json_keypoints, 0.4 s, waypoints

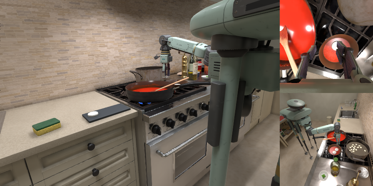R 852 -22 1030, 8 -1 -100, 76 -65 6, 62. Base. Camera -206 433 1224, 94 -22 -27, -25 -97 -6
{"arm": {"points": [842.3, -21.3, 1149.8, 820.8, 4.6, 1027.7, 882.4, -48.6, 1032.7]}, "base": [0.0, 0.0, 0.000]}

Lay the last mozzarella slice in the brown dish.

{"arm": {"points": [787.8, 81.1, 1154.2, 770.4, 112.7, 1032.7, 826.1, 53.2, 1036.6]}, "base": [-0.2, 0.1, 0.000]}
